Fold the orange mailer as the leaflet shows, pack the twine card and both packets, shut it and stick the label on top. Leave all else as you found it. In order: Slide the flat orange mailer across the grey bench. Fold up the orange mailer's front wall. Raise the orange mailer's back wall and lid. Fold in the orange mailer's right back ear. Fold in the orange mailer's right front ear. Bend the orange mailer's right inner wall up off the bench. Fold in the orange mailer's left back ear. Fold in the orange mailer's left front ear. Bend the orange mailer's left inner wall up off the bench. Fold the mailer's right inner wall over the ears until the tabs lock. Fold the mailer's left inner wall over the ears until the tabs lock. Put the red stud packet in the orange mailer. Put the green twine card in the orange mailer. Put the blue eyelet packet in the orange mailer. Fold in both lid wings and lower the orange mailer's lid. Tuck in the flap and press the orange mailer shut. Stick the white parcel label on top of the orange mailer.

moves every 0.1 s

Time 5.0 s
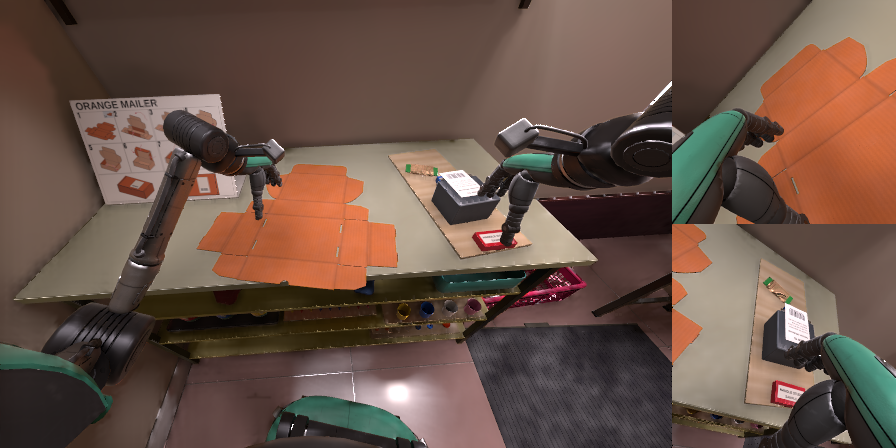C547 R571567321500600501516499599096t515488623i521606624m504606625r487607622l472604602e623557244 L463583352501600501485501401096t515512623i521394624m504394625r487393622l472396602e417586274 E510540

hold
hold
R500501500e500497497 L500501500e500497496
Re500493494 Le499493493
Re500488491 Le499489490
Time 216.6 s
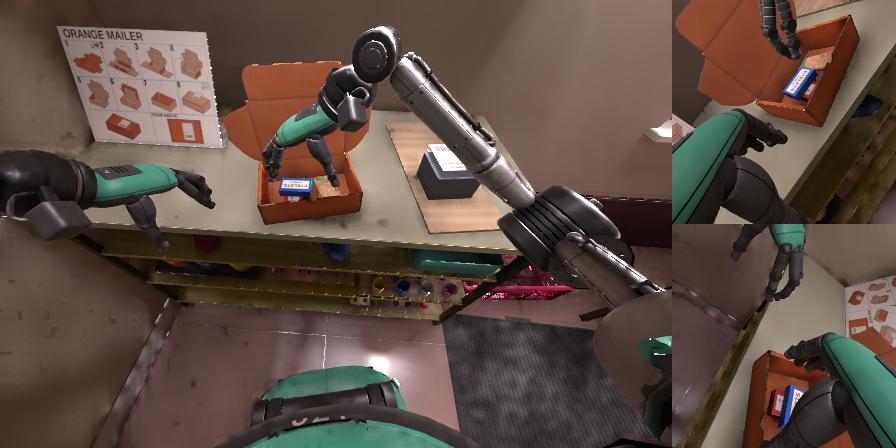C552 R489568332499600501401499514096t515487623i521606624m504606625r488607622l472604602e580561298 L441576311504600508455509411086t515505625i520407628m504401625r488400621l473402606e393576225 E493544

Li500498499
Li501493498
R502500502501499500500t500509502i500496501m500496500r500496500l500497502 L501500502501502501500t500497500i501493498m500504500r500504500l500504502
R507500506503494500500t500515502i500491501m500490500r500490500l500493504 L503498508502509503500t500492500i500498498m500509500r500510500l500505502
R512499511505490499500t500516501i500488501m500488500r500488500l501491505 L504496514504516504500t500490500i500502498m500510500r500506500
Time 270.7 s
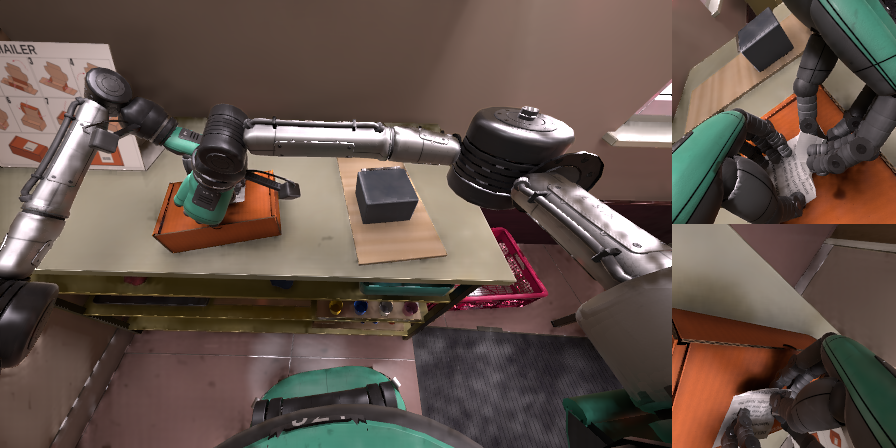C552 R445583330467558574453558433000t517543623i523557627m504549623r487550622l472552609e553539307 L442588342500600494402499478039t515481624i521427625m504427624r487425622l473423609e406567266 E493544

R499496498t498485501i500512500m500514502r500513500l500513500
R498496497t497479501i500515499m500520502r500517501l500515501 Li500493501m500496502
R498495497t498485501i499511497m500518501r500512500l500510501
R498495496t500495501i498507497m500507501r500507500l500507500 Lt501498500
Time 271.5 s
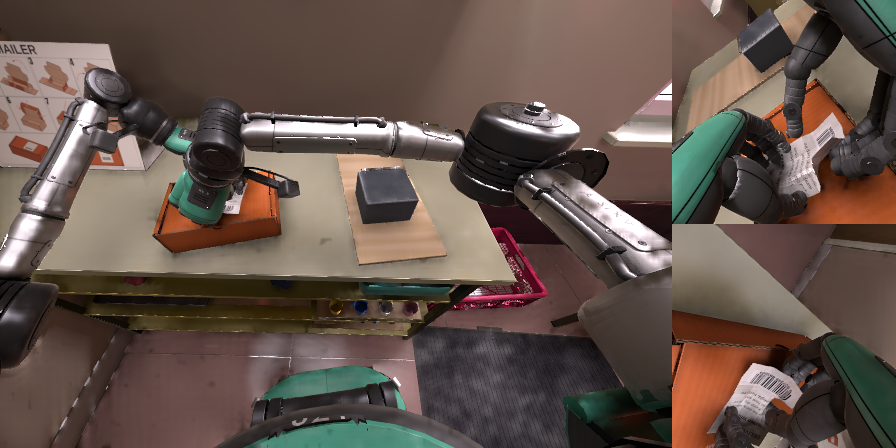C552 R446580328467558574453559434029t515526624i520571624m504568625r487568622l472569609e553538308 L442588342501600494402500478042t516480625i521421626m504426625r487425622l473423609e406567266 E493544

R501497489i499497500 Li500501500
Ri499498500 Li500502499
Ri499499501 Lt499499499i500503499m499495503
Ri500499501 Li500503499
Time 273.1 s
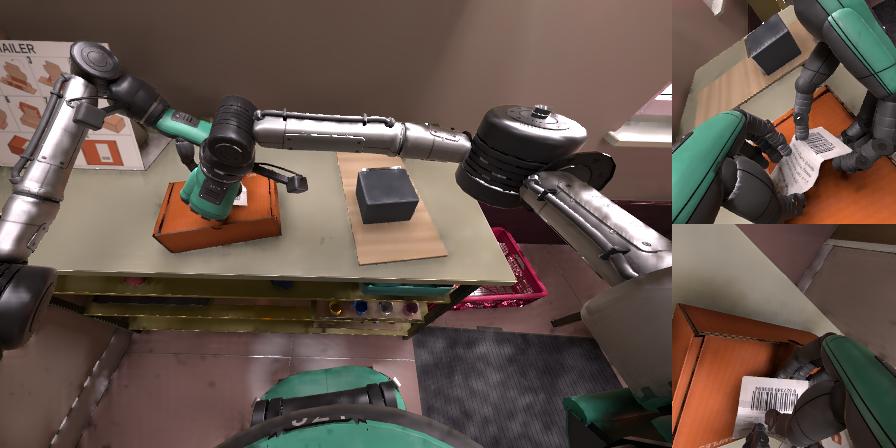C552 R448581332466558574454558433026t515526624i522567626m504568625r487568622l472569609e556538307 L442581344500600493402498478040t515480624i521426625m504425625r487425622l473423609e407563269 E493544

Ri499500499
hold
hold
hold
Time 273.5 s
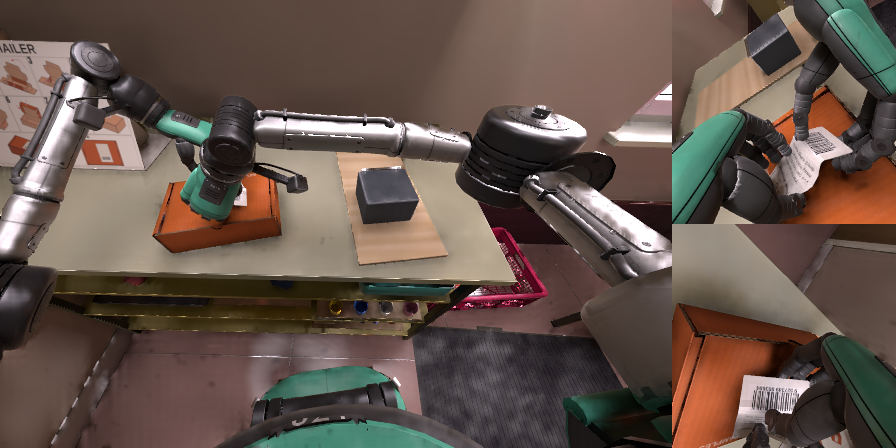C552 R448581332467558574454558433026t515526624i521567625m504568625r487568622l472569609e556538307 L442581344500600493402498478040t515480624i521426625m504426625r487425622l473423609e407563269 E493544

R500500499500502500500e499496500 L500494502
R500499498500504500500i499500501 L499489504
R499499496500507500500 L499487505
R499500494500510500500 L499491505
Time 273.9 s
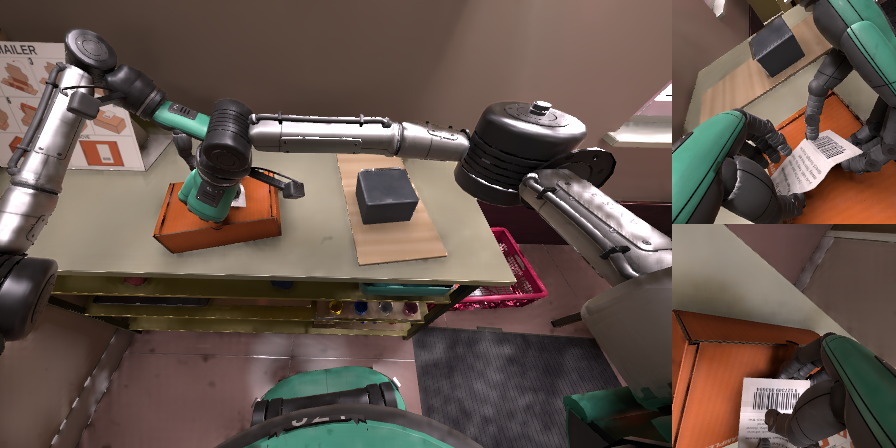C552 R448581331472558576449558437026t515526624i520567626m504568625r487568622l472569609e555537307 L441578346500600493402498478040t515480624i521426625m504426625r487425622l473423609e407561271 E493544

R499500494500510500500
R499499495500509500500 L500498501
Ri501500500
hold
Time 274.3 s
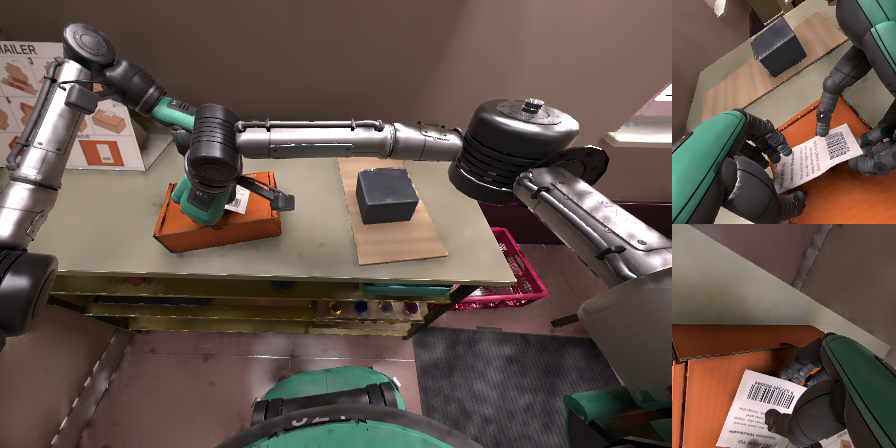C552 R448581329480558579443558442026t515526624i521567626m504568625r487568622l472569609e553537307 L441577346500600493402498478040t515480624i521426625m504426625r487425622l473423609e408561272 E493544

hold
Ri500500499
hold
R501500500
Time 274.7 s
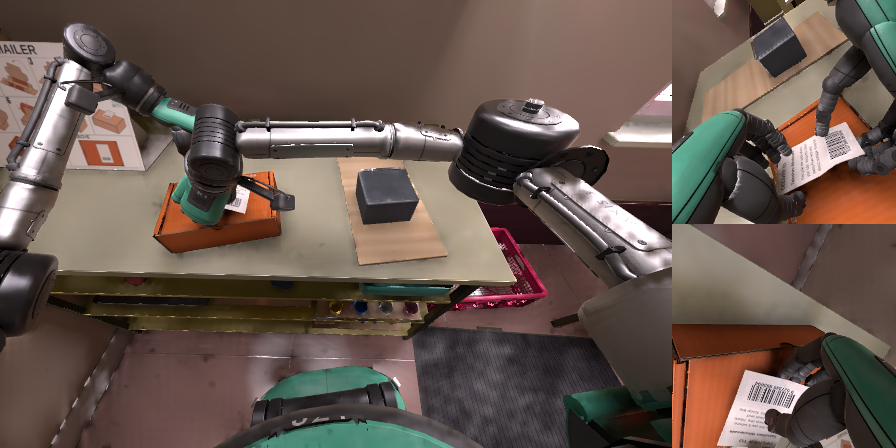C552 R448581329480558579443558442026t515526624i521567625m504568625r487568622l472569609e553537307 L441577346500600493402498478040t515480624i521426625m504426625r487425622l473423609e408561272 E493544

hold
hold
hold
Ri500501501
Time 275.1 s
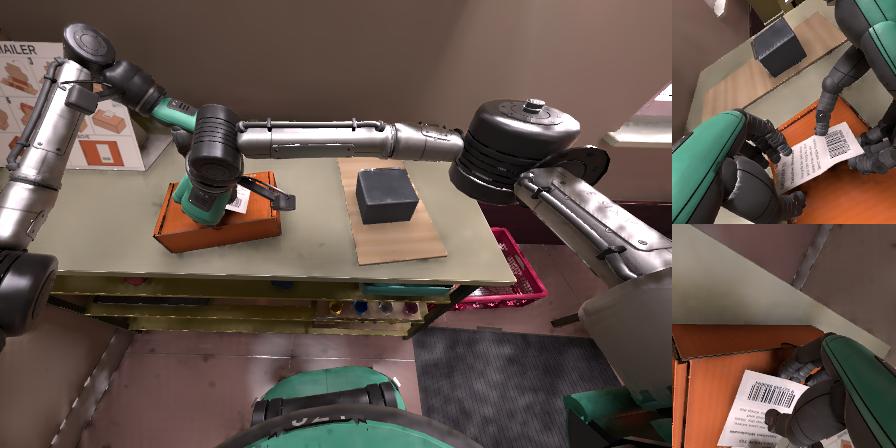C552 R449581330480558579443558442026t515526624i521567625m504568625r487568622l472569609e553537307 L441577346500600493402498478040t515480624i521426625m504426625r487425622l473423609e408561272 E493544

hold
hold
hold
Ri500499500
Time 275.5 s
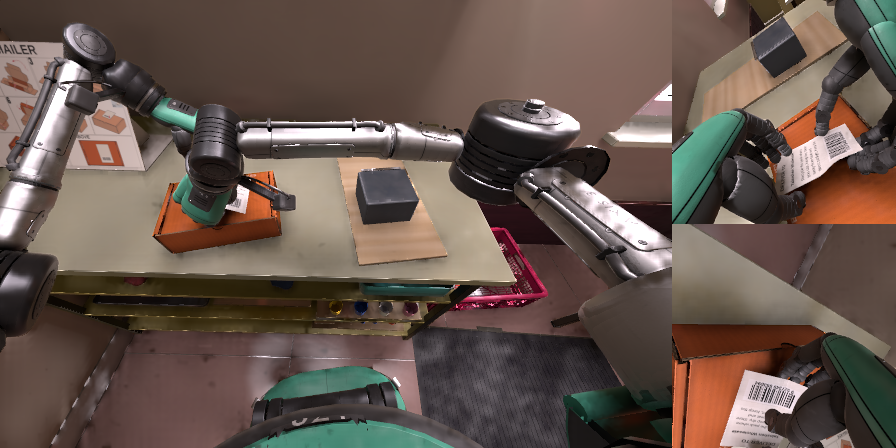C552 R449581330480558579443558442027t515526624i521568626m504568625r487568622l472569609e553537307 L441577346500600493402498478040t515480624i521426625m504426625r487425622l473423609e408561272 E493544

Rm500511500r501511500l502510500
Rm500512501r501513501l503506501
Rm500512501r501513501
Rm500512500r500513500l501502501
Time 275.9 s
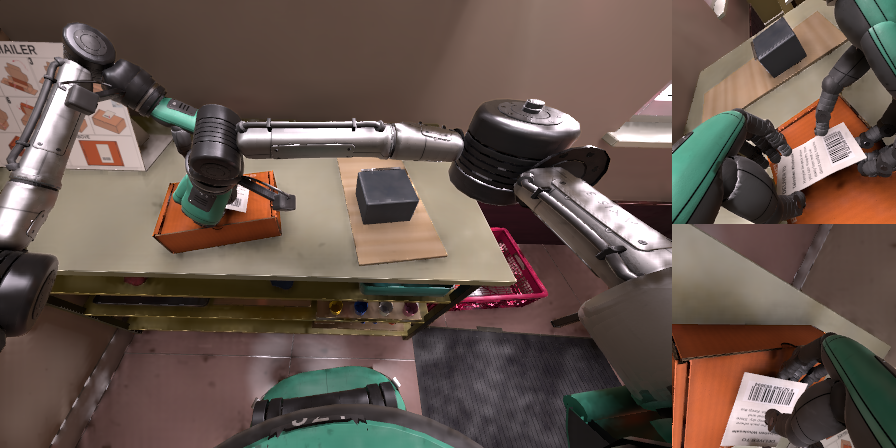C552 R449581330480558579443558442033t515526624i521567626m504580626r488582623l475576610e553537307 L441577346500600493402498478040t515480624i521426625m504426625r487425622l473423609e408561272 E493544

Rm500510500r499510499l500504500
Rl500505500
Rl499505500
Rl499504500
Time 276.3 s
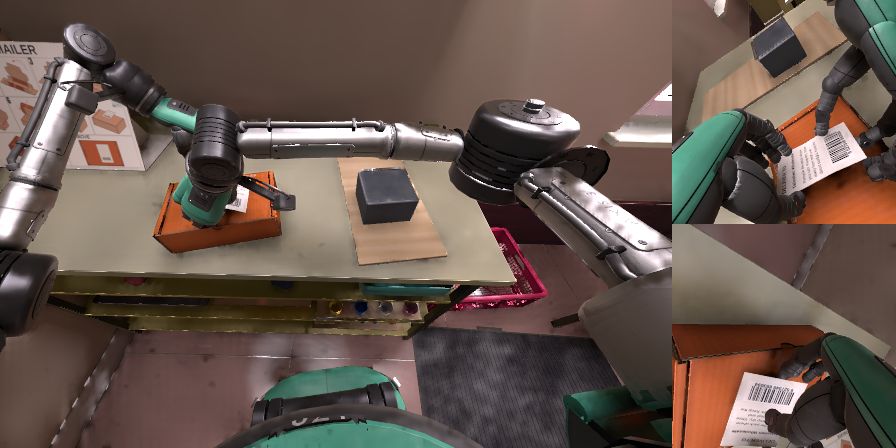C552 R449581330480558579443558442037t515526624i521567626m504589626r487590622l474582610e553537307 L441577346500600493402498478040t515480624i521426625m504426625r487425622l473423609e408561272 E493544

Rl499504500
Rl499504499
Rl499505499
hold
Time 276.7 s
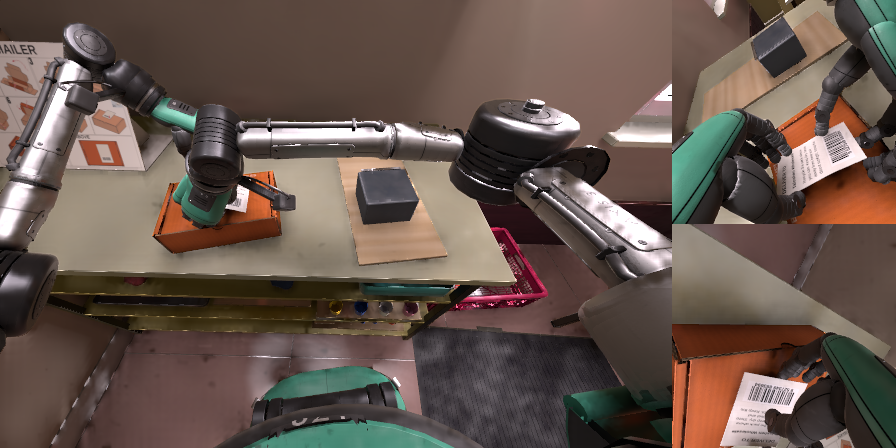C552 R449581330480558579443558442037t515526624i521567626m504589626r487590622l473588609e553537307 L441577346500600493402498478040t515480624i521426625m504426625r487425622l473423609e408561272 E493544

hold
hold
hold
R499501500495498498500 L494502498500500503500
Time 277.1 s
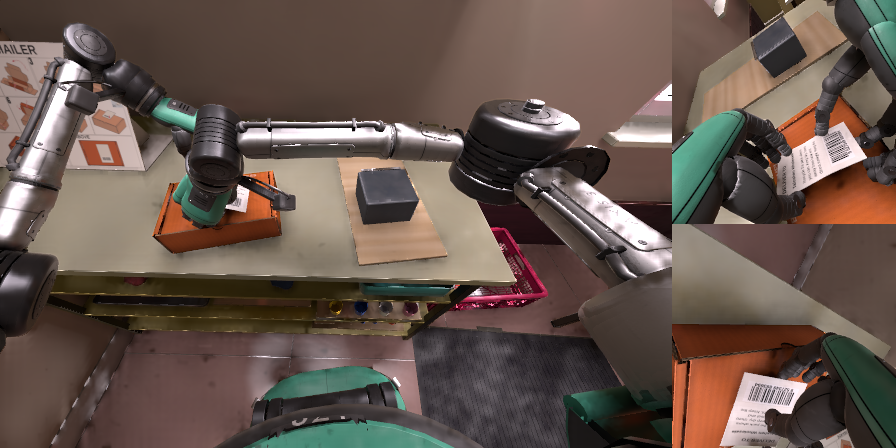C552 R449581330480559578443558442037t515526624i521567626m504589626r487590622l472589609e553537307 L441577346500600493402498478040t515480624i521426625m504426625r487425622l473423609e408561272 E493544

R498501501489496496500 L488504496499500505500
R498501502486495495500 L486508495499500504500
R497501502486495496500 L488512495
R498501501491497497500 L493516497
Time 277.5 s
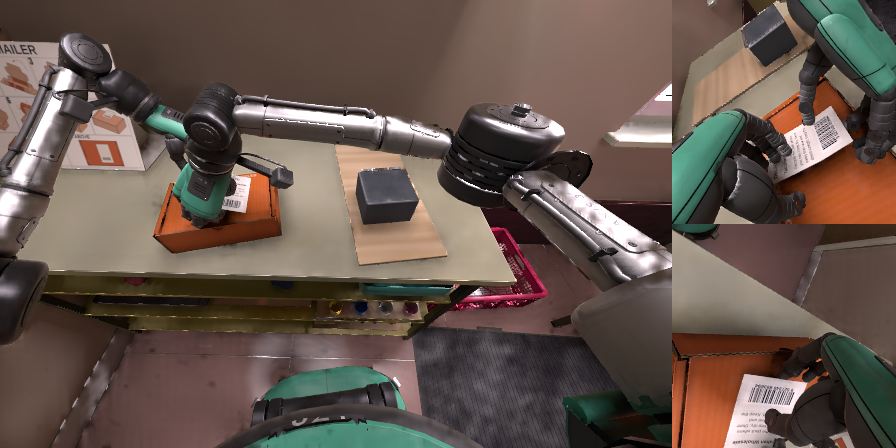C552 R448583330479573565451549428037t515526624i521567626m504589626r487590622l472589609e550538307 L436581344495600492403493478040t515480624i521426625m504426625r487425622l473423609e406561270 E493544

L497518499
L500518499
L501517500
L501515500
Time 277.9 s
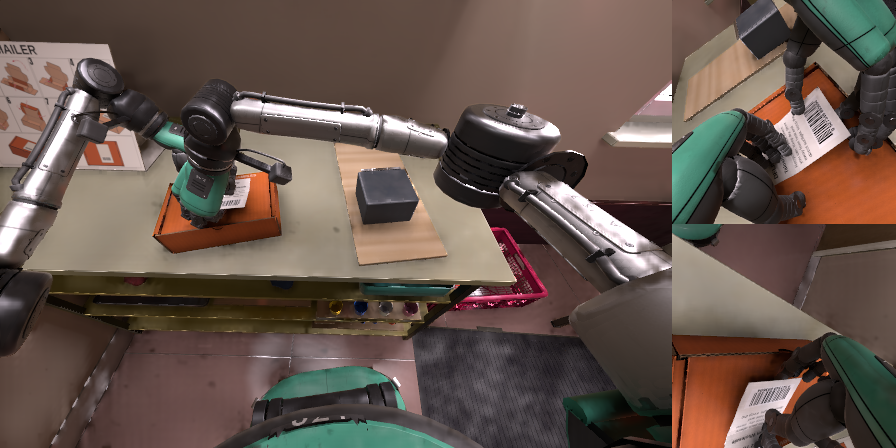C552 R448583330479574564451549428037t515526624i521567626m504589626r487590622l472589609e548538307 L436588344495600492403494478039t515480624i521427625m504427624r487425622l473423609e405564268 E493544

L500513500
L499512499
L499512499i500497501m500497502r500499500
Li500496501m500496503
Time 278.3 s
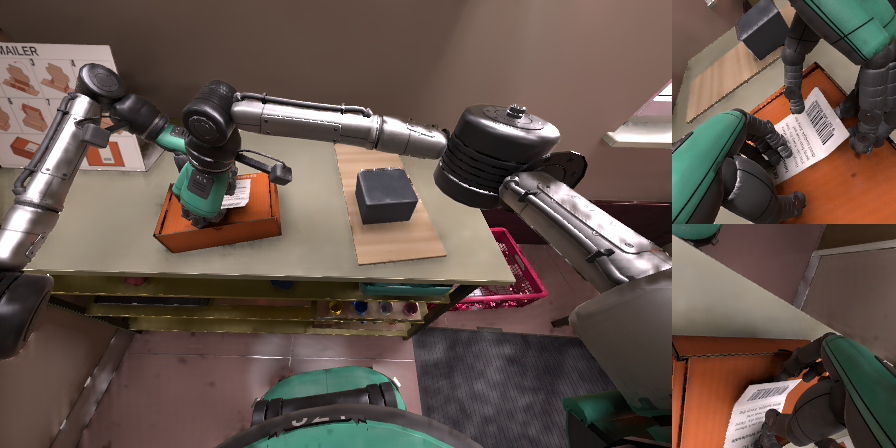C552 R447583330479574564451549428037t515526624i521567626m504589626r487590622l472589609e548538307 L436588345497600493403495478037t515480625i521429625m504429623r487427622l473423609e405565268 E493544

Li500495501m500495503r500498500
Lm500494503
Li500494501m500493503r500498500
R499500502 Li500493501m500493504
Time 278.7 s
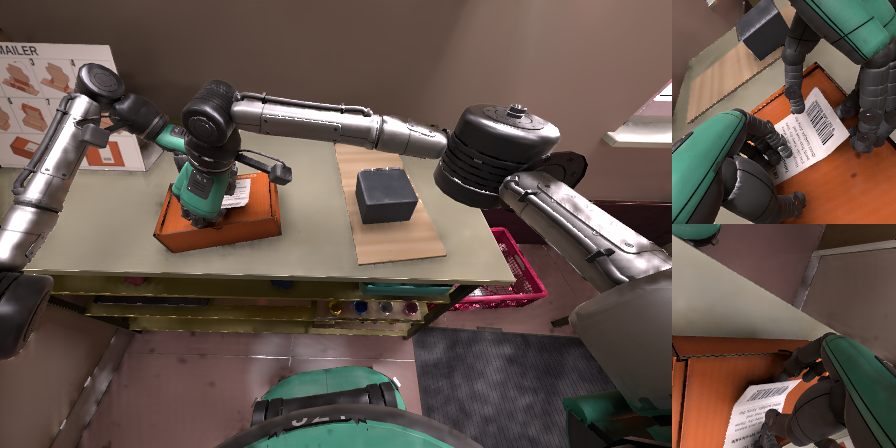C552 R447583330479574564451549428037t515526624i521567626m504589626r487590622l472589609e548538307 L436588345497600494403495478037t515480625i521429625m504429624r487425622l473423609e405565268 E493544

Li500493501m500492504
R499500502 Li500492501m500492504
Lm500491505
Li500491502r500501500
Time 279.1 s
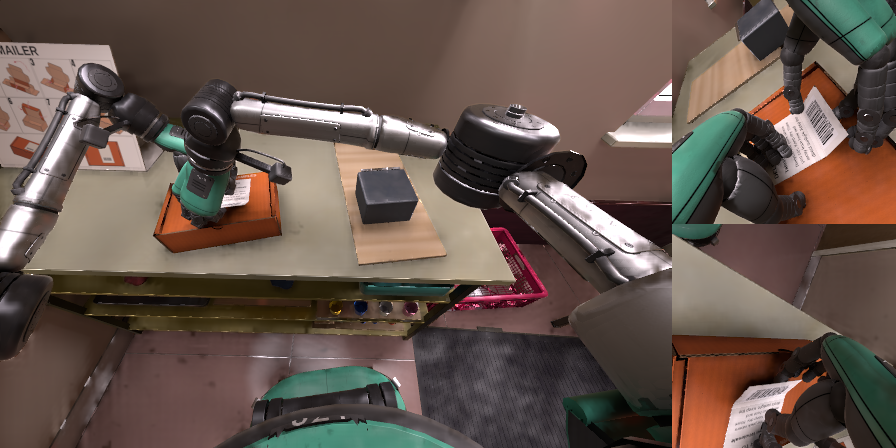C552 R447583330479574564451549428037t515526624i521567626m504589626r487590622l472589609e548538307 L436588345497600494403495478038t515480625i521427625m504428624r487424622l473423609e405565268 E493544

Lm500490505
R500500502498499501500
R500500503494497503500 Li501492501m499489504
R501501504492495504500 Lm499489504
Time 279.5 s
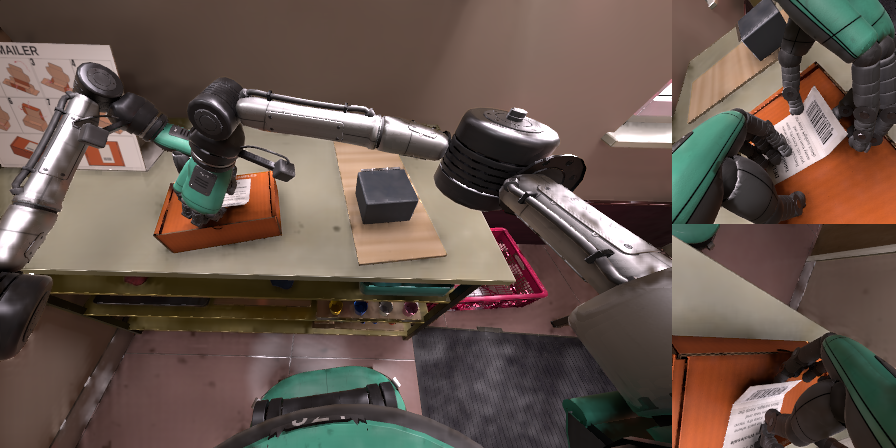C552 R447583330476576560452544424036t515526624i521567626m504589626r487590622l472589609e549539307 L435588345497600494403496478039t515480625i521426626m504428625r487425622l473423609e405565268 E493544

R501502504491494504500 Lm499488504
R501502504491494504500 Li501493500
R501502504491494504500 Lm500487504
R501501504492494504500
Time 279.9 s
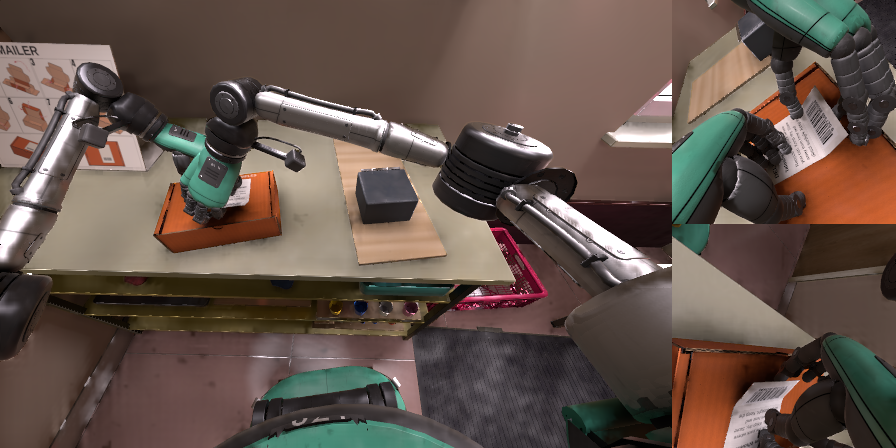C552 R448583331467581547457532415037t515526624i521568626m504589626r487590622l472589609e550543307 L435588345497600494403496478040t515480625i521423626m504428625r487425622l473423609e405565268 E493544

R501502504492494504500
R501502504492494504500 Li500497500m499486504
R500503503491494504500
R499502503491494504500 Li500498500m499485504
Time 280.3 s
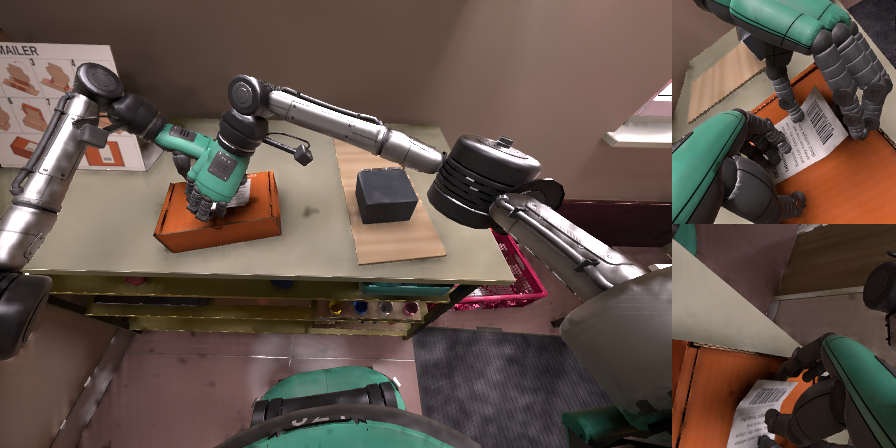C552 R447584331458584534463519409037t515526624i521567626m504589626r487590622l472589609e549546306 L435588345497600494403496478040t515480624i521423625m504428625r487425622l473423609e405565268 E493544

R499502504491494503500 Li500499500
R500503504492494503500 Lm500484504
R499503504492494504500 Li500500501
R500503504491494504500 Li499501501m500483505
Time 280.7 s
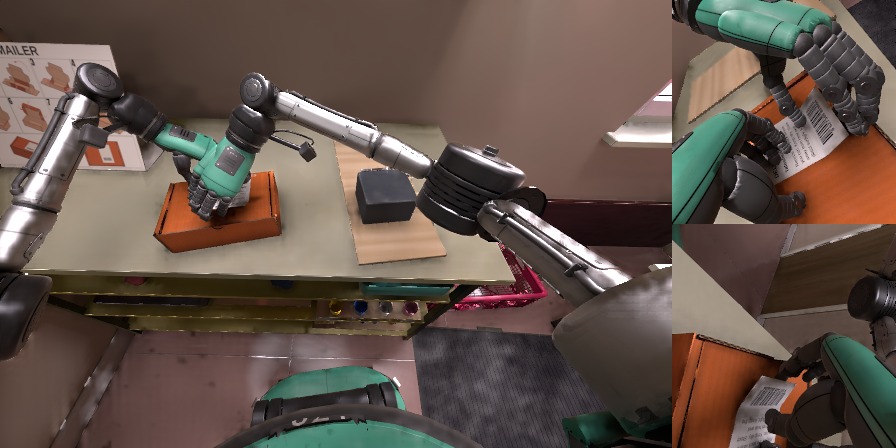C552 R447585331452585520471506405037t515526624i521567626m504589626r487590622l472589609e546549305 L435588345497600494403496478040t515480624i521423626m504428625r487425622l473423609e405565268 E493544

R499502504491494504500
R499502503493495503500 Li499502500m500483504
Lm500482504
Li499503499
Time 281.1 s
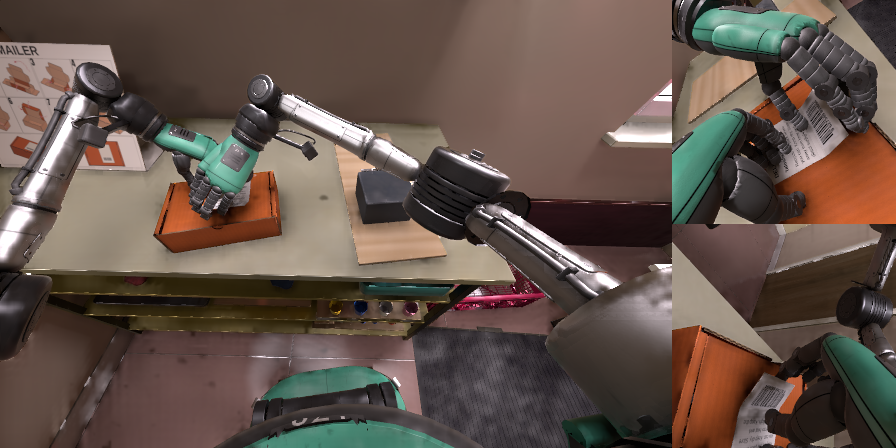C552 R447585331448585511476498403037t515526624i521567626m504589626r487590622l472589609e541549304 L435588345497600494403496478040t515480624i521423626m504427625r487425622l473423609e405565268 E493544

Li500504499m500481504
hold
Li500501500
Lm500480504
R500502503
Lm500480505
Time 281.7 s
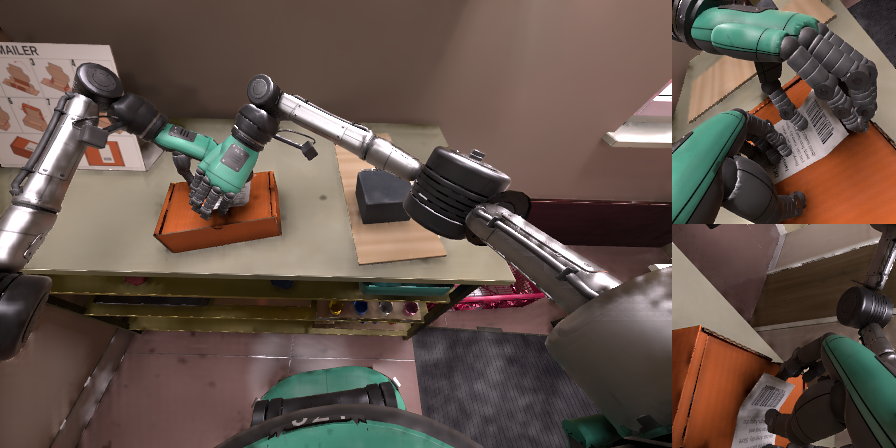C552 R447585331448585511476498403037t515526624i521567626m504589626r487590622l472589609e541549304 L435588345497600494403495478039t515480624i521426625m504427624r487425622l473423609e405565268 E493544

Lm500479505
hold
Lm499479505
R500501501
R500501500
R500501498
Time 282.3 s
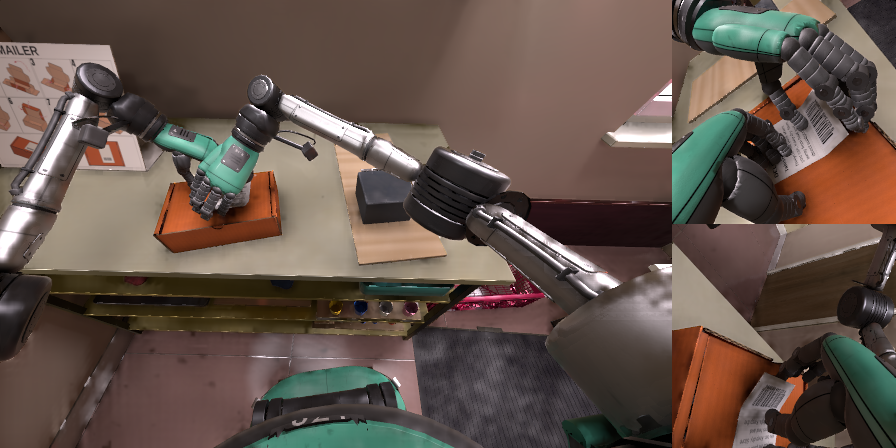C552 R447585331448585511476498403037t515526624i521567626m504589626r487590622l472589609e542549304 L435588345497600494403495478039t515480624i521426625m504427624r487425622l473423609e405565268 E493544

R500501495
R501501494
hold
R500501500e502497502
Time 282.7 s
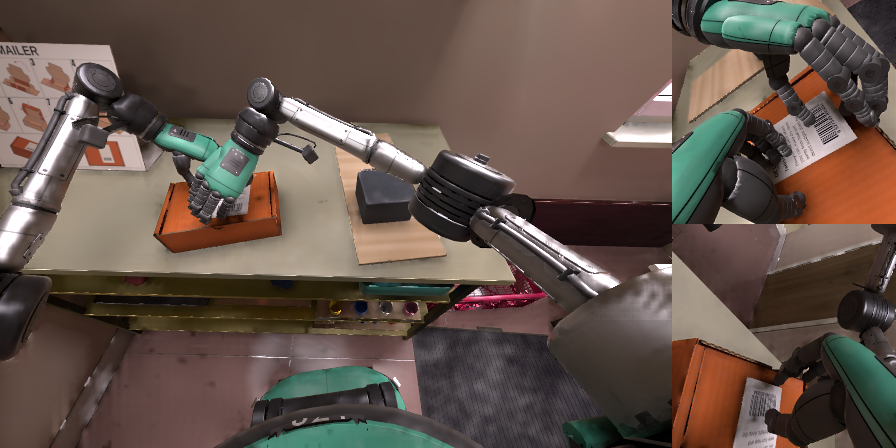C552 R447585329448585511476498403037t515526624i521567626m504589626r487590622l472589609e544551304 L435588345497600494403495478039t515480624i521426625m504427624r487425622l473423609e405565268 E493544

hold
hold
R500495501t500491500i500509500m500487500r500487500l500492501 L501503501m500478504
R501489500t500486500i500514500m500493500r500492500l500497500 L502495501
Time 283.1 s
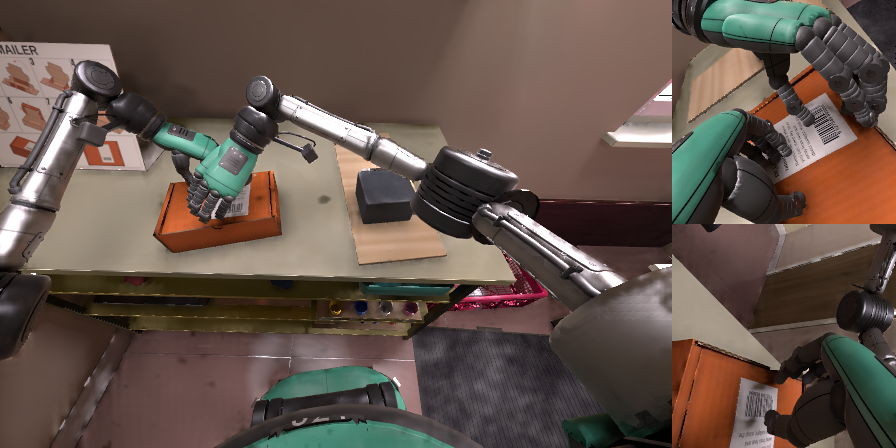C552 R447584328448585511476498403040t515523625i521572626m504583626r487584622l472585610e544549304 L435587344496600493403495478042t515480624i521426625m504420627r487425622l473423609e405564268 E493544

R508483499t500486500i500513500r500495500l500498500 L507492501
R515481498500500499500 L513491500499500501500m500491501
R520481498500502499500 L520493499502496499500m500510499
R522483498499503499500 L522499498504493498500m500517498
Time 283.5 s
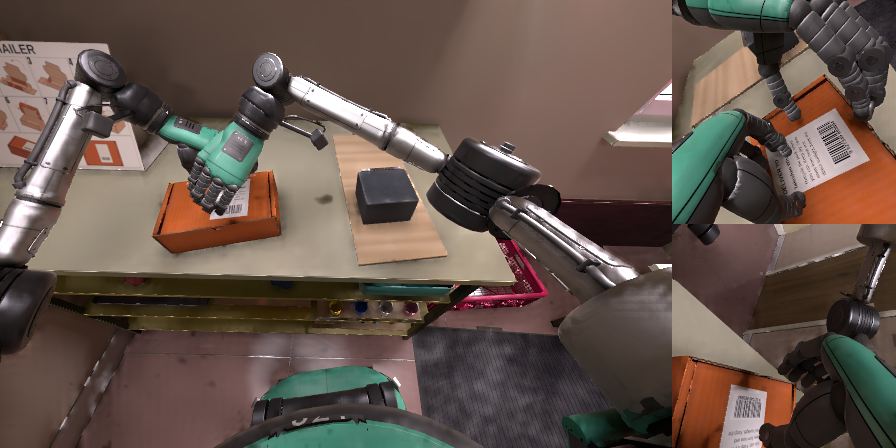C552 R453576327449585512474498403055t515512625i521582626m504582626r487582622l472585609e550548305 L441584344497600494403495475047t515481624i521426625m504412628r487425622l473423609e406564269 E493544

R523486499498505498500 L515508497503494498500m500517497
R523488500498506497500 L506513498
R524491501498507496500 L501514499500500499500m500505499
R524494502498508496500e524495501 L500512500
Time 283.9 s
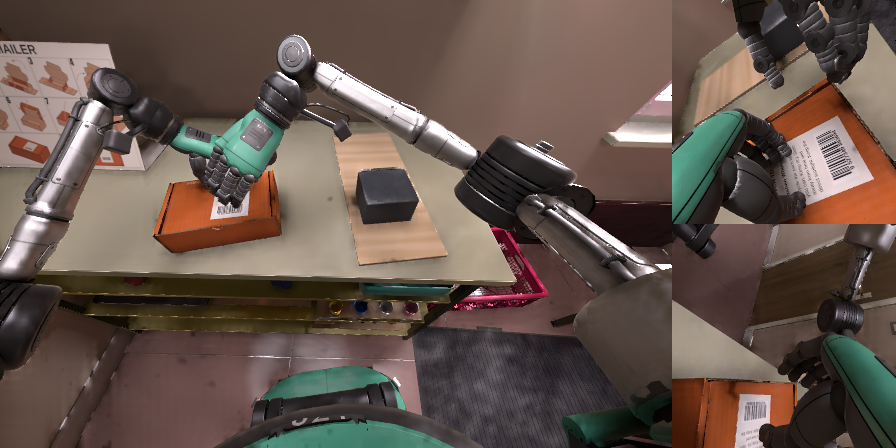C552 R463572328454587514466497406055t515511625i521582626m504582626r487582622l472585609e560547306 L444588344499600496404498471040t515481625i521426625m504425625r487425622l473423609e406568266 E493544

R523496502498508495500 Lm500501500
R522497503497509495500
R521497503497509496500 L498501499i501499500
R521497504498508496500 L498493497m500499501
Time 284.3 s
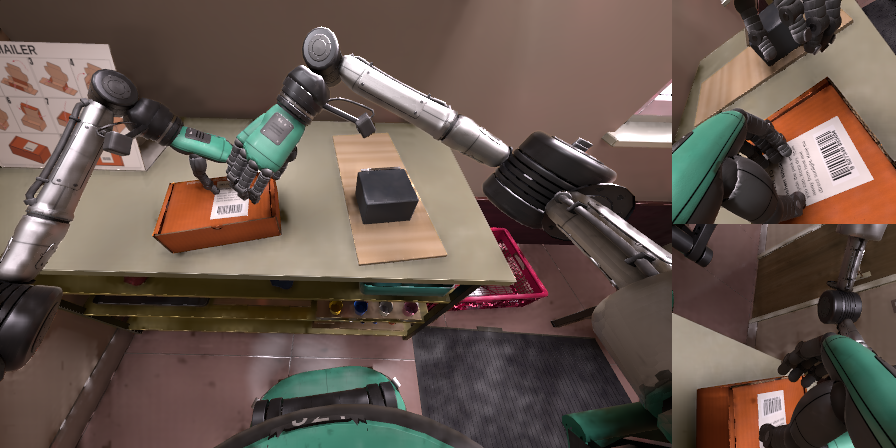C552 R473570329461590517454497411055t515511625i521582626m504582626r487582622l472585609e569546306 L444588344499600496404498471040t515481624i521426625m504426625r487425622l473423609e406568266 E493544

R521497503498508496500 L501488489m500500501
R521496502498508496500 L504487479
R522497501498509496500 L506495472e487505482
R522497502498509495500 L506502473
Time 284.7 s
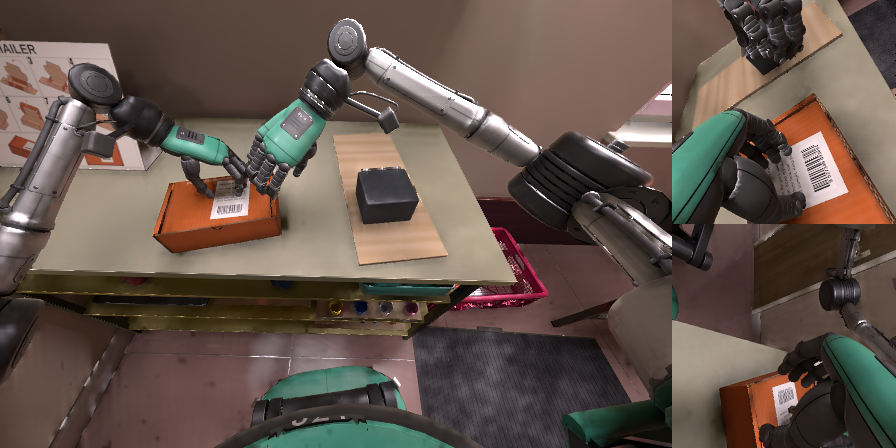C552 R482569330468593519443498418055t515511625i521582626m504582626r487582622l472585609e577545304 L446584335499600496404498471040t515481624i521426625m504426625r487425622l473423609e403569262 E493544

R521497503497509495500e518493496 L505510481
R521496503497508496500 L502513491500500500500
R522497503498508496500 L500513497
R522497503498508496500 L500511499
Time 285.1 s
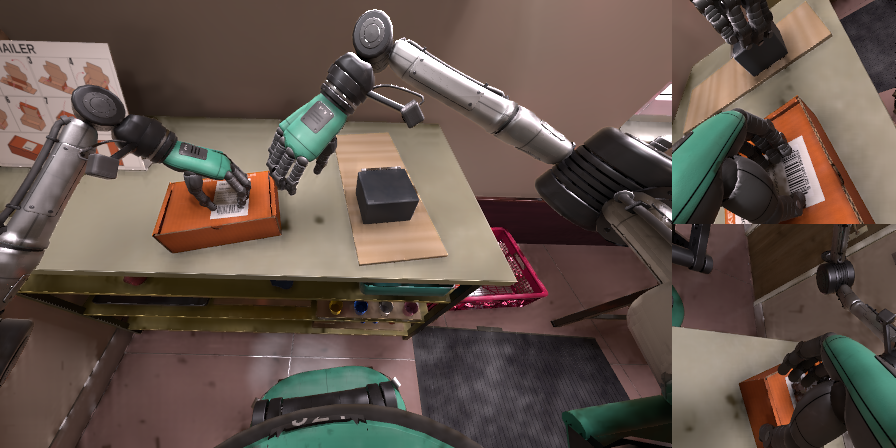C552 R491568331476595519434499425055t515511625i521582626m504582626r487582622l472585609e584543302 L447588331499600497404498472040t515481624i521426625m504426625r487425622l473423609e401571256 E493544

R522497502498509495500 L500509500
R520497503498508496500 L499508500
R512498502499505497500
R504500502 Li499499501m501498502
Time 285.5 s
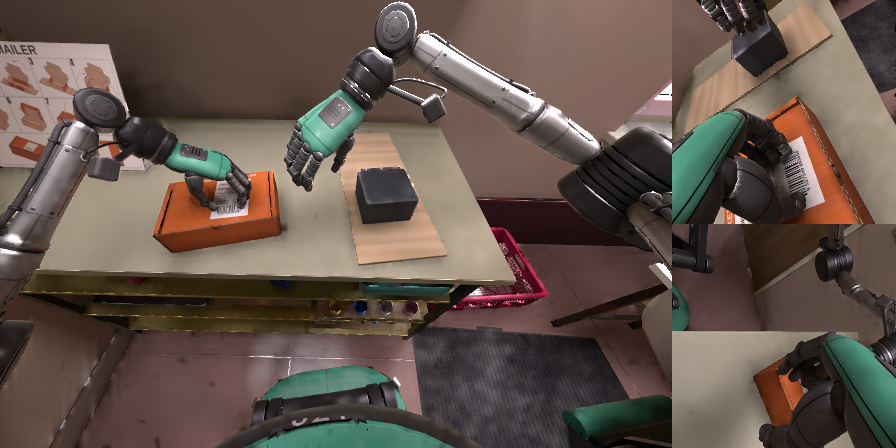C552 R498567332482597519427501431055t515511625i521582626m504582626r487582622l472585609e589541301 L447589332500600497404499471039t515481624i521426625m504427624r487425622l473423609e401572256 E493544

Lm501497502
hold
hold
hold
R499500500 Lm500496502
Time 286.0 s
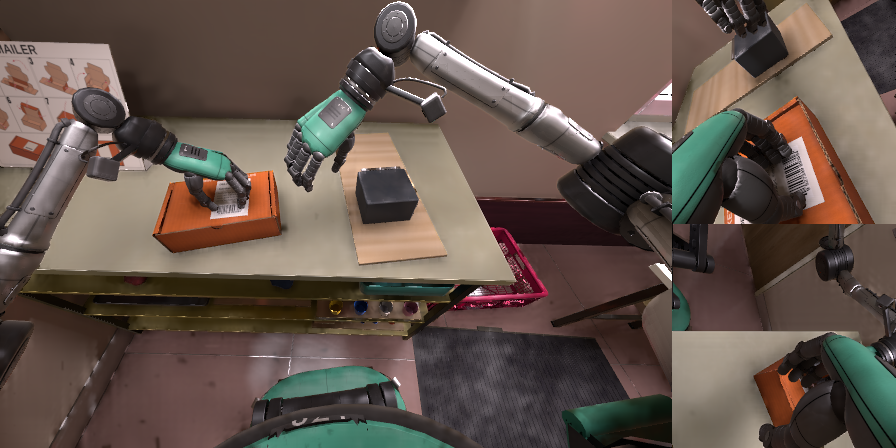C552 R498567332483597519427501431055t515511625i521582626m504582626r487582622l472585609e589541301 L447588332500600497404499472039t515481625i521426626m504427625r487425622l473423609e401572256 E493544

hold
Li500498500
R500500501
Lm500495503
hold
L499503500
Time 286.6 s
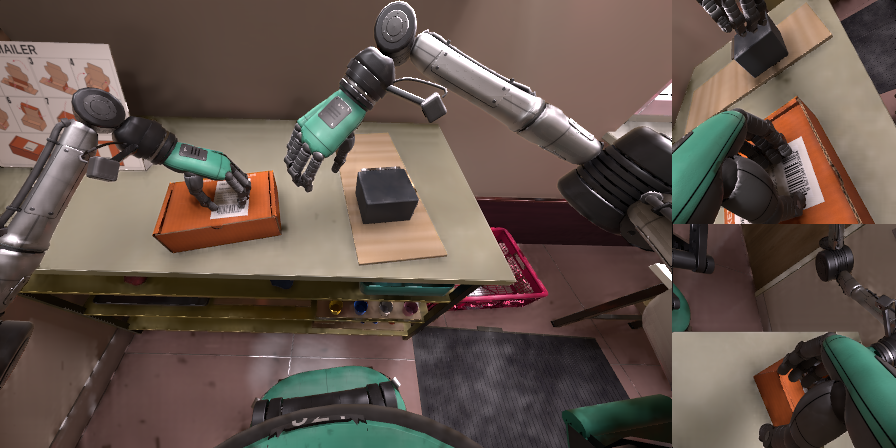C552 R498567332483597519427501431055t515511625i521582626m504582626r487582622l472585609e590541301 L447588332500600498404499472039t515481624i521426625m504427625r487425622l473423609e401572256 E493544

L499494500m500494503
L495480499498499501500
L488463496499497501500i500501500m500497501
L476458491501494501500m500503499
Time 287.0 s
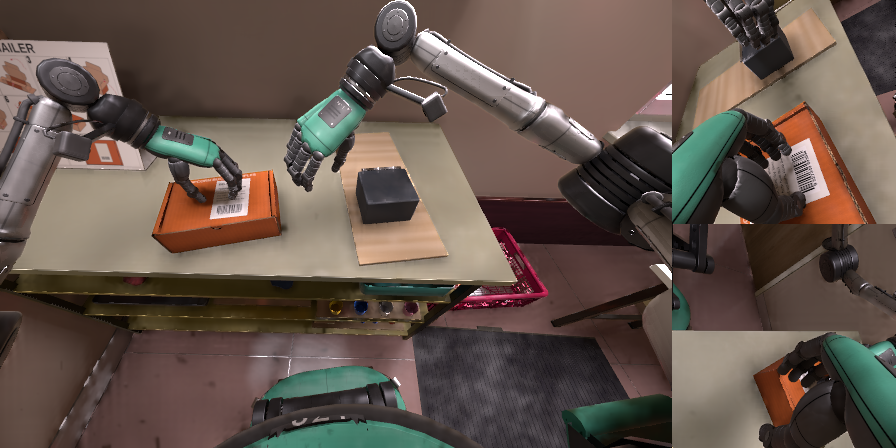C552 R498567332483597519427501431055t515511625i521582626m504582626r487582622l472585609e590541300 L444578330499600496405498469043t515481624i521425626m504421628r487425622l473423609e400569257 E493544

L464465486502491500500m500504498
L454474483501489500500
L450479482501488500500
L450481483501488500500
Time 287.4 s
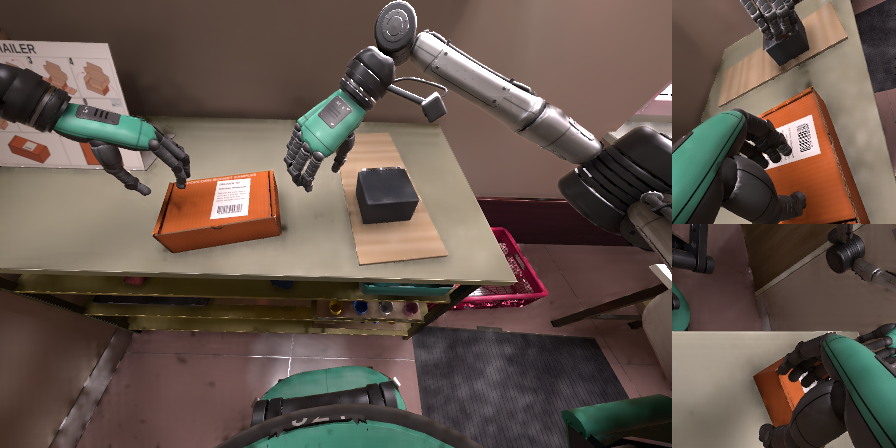C552 R498567332483597519427501431055t515511625i521582626m504582626r487582622l472585609e590541300 L426568324500600499411499454040t515481624i521426626m504425626r487425622l473423609e391564249 E493544

L450482483502488500500
L461486486501490500500
L480492492
hold
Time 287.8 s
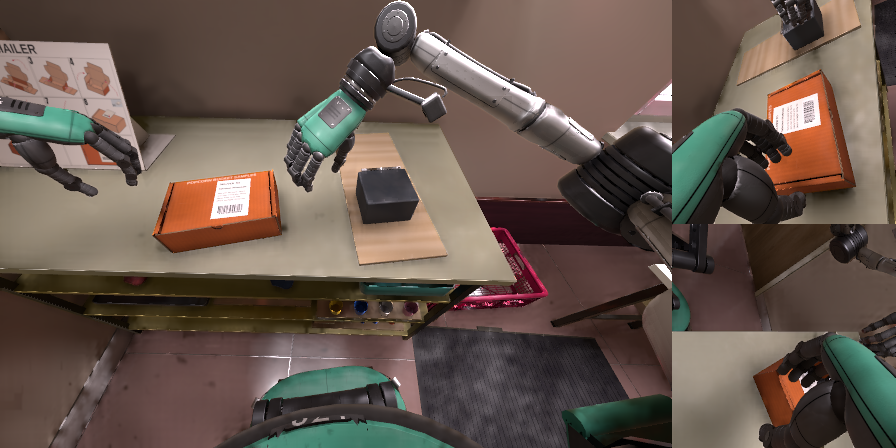C552 R498567332483597519427501431055t515511625i521582626m504582626r487582622l472585609e590541301 L413563319500600500417500445040t515481624i521426626m504425626r487425622l473423609e385560239 E493544

hold
L501501501500500500500
hold
hold
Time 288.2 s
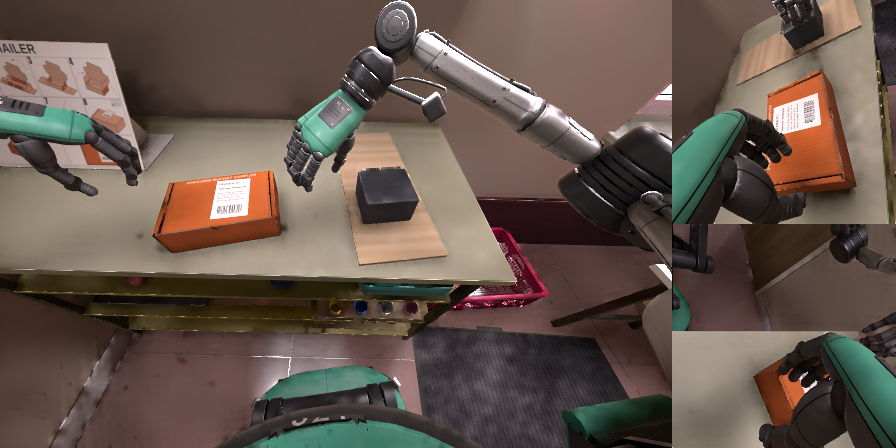C552 R498567332483597519427501431055t515511625i521582626m504582626r487582622l472585609e590541300 L413563319500600500417500445040t515481625i521426626m504425626r487425622l473423609e385560239 E493544

hold
hold
hold
hold
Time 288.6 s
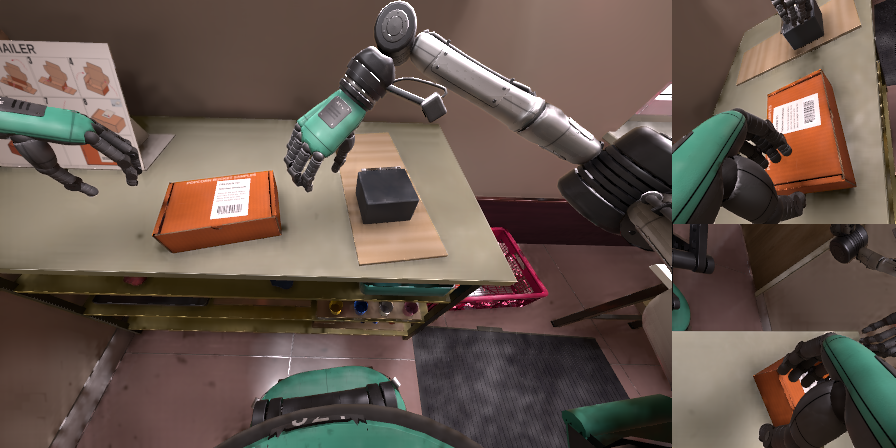C552 R498567332483597519427501431055t515511625i521582626m504582626r487582622l472585609e590541300 L413563319500600500417500445040t515481625i521426626m504425626r487425622l473423609e385560239 E493544

hold
hold
hold
hold
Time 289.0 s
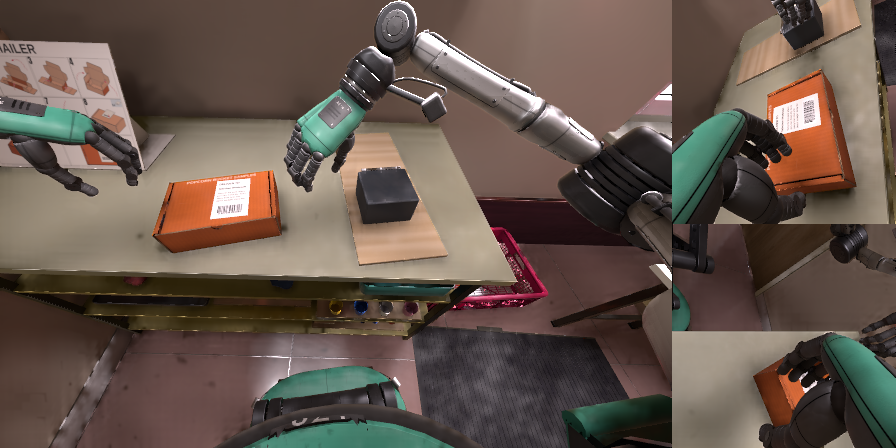C552 R498567332483597519427501431055t515511625i521582626m504582626r487582622l472585609e590541300 L413563319500600500417500445040t515481624i521426626m504425626r487425622l473423609e385560239 E493544

done
